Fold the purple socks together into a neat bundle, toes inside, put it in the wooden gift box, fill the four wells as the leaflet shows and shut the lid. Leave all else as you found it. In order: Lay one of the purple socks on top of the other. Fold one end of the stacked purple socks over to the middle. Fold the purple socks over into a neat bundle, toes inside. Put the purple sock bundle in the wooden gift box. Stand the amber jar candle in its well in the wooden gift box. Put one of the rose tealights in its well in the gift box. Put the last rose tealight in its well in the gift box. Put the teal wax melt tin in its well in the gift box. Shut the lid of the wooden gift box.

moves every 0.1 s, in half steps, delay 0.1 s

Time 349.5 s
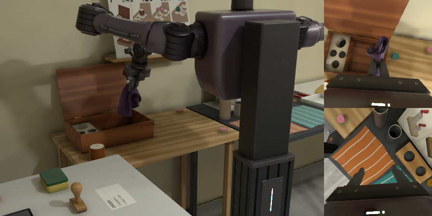C518 R628617683479598502508500600081e681539620 L464606649474590535581501558009e439523568

hold
hold
hold
hold
hold
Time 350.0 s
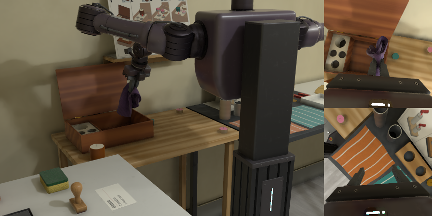C518 R628617683479598502508500600081e681539620 L464606649474590535581500558009e439523568

hold
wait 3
L500516498e501500506
L502534498e502506512
L504554501e503518521
L504570503498500498500e504528527
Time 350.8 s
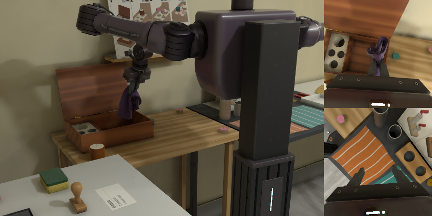C518 R628617683479598502508500600081e681538620 L464610649474590535581500558009e439523570

L498576498493500493500e503532523
L491570491485502490500e503526519
L482556481478502483500
L475544476475500478500
L471538474479500475500
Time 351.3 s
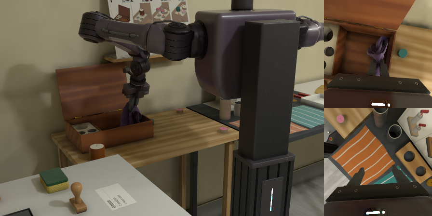C518 R628618683479598502508500600081e681538620 L463629648482595525581500558009e440530574

L471534476490502474500
L471534476502502474500
L473534478512502473500
L475534478516502476500
L477534481515500478500
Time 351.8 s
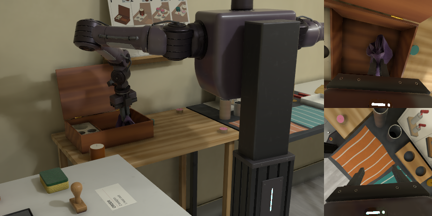C518 R628617683479598502508500600081e681538620 L455639642506598519580484558009e436536564

L482532485512500486500
L486528488507500493500
L489526490503500496500
L491522491502500498519
L489512490
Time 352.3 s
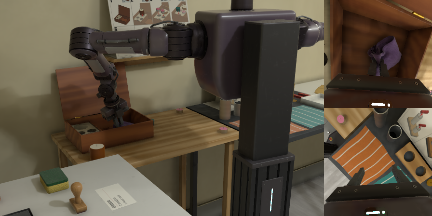C518 R628617683479598502508500600081e681538620 L450648639518595527577470556009e434541556

L488504486500500500539
L484500484
L480498483500500500533
L480498485
L482498485
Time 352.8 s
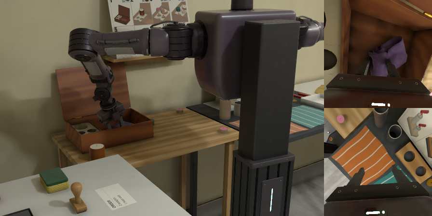C518 R628617683479598502508500600081e681538620 L446649636518594528577469556055e434541553

L489498490
L497498495
hold
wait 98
L500496498
L500480500502500502500
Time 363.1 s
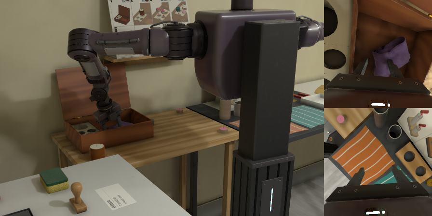C518 R628617683479598502508500600081e681538620 L444649634518594528577469556060e434541552

L500458500503500507503e498480488
L498432498503500508500
L497414493504502513507
L494418469506502517500
L490434442507500521504
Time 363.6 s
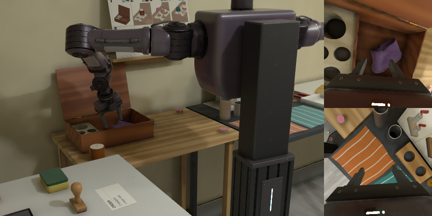C518 R628617683479598502508500600081e681538620 L443636634511595530579473555066e433537545

L486462415509500523500
L484488399509502521503
L483500393507502521500
L483500395507500523504e566542374
L484500397507500523500e584540375
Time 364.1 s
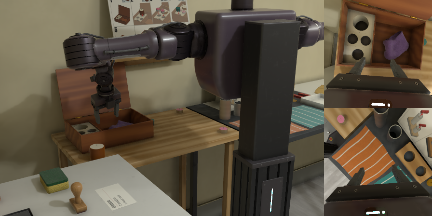C518 R628617683479598502508500600081e681538620 L440627611492592538584486552073e441543513

L486502397507500521500e602526381
L486512401508500517500e609510398
L488522411506500515500e602500420
L491524434503500510500e565484455
L494520457501500504503e529470478
